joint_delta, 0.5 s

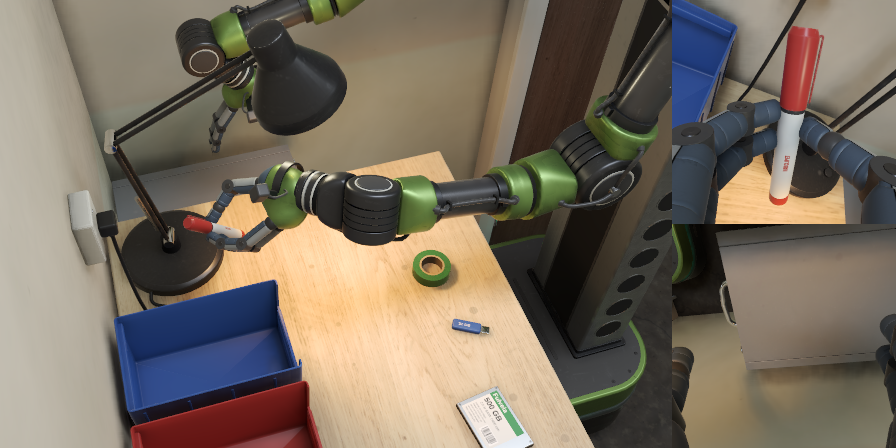R joints 0 39 37 0 -116 0, 600 -221 -5, 0 0 -100, 100 0 0, 126, tips 0 -75 146, 12 74 147, -12 74 147. L joints 3 10 93 68 -53 62, 718 147 191, 84 -14 -52, 6 -93 36, 11, tips 0 18 144, 12 -9 146, -12 -10 146. Torso joints 726. Camera 763 872 1095, -18 -60 -78, -96 29 0

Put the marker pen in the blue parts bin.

R500499502500499500500 L574600489325370832489t500481493i500517491m500517492
